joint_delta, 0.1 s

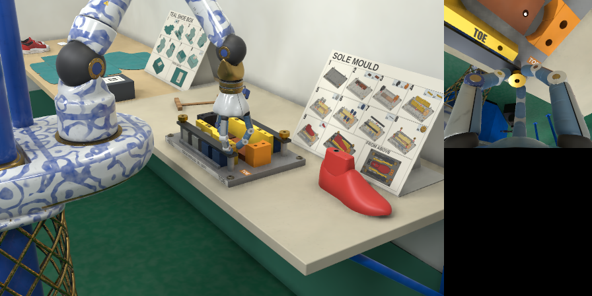R joints -23 36 -48 128 47 37 26, 395 -112 911, -1 0 -100, 6 -100 0, 28, tips 0 -23 146, 21 2 145, -15 16 145. Torso joints 591. Base. Camera -317 -1254 1487, 47 79 -40, 85 -52 -1

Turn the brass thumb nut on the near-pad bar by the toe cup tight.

R500500500500499500500504t500498499i502503500m497502500 B500500500
